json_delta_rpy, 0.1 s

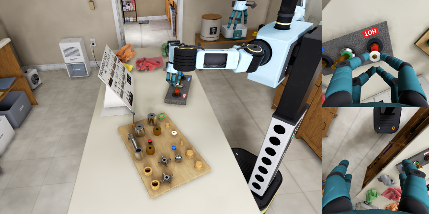R 363 -193 368, 0 0 -100, 0 100 0, 112, tips 19 -66 131, 19 66 131, -19 66 131, -19 -66 131. L 472 263 116, 0 0 -100, -24 97 0, 19, tips 19 16 131, 19 -19 131, -19 -4 131, -19 8 131. Base. Camera -259 1073 767, 58 -55 -61, -71 -70 -4

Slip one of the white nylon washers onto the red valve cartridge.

{"left": {"position": {"x": 0.0, "y": 0.2, "z": -6.9}, "grip": 0.03}}
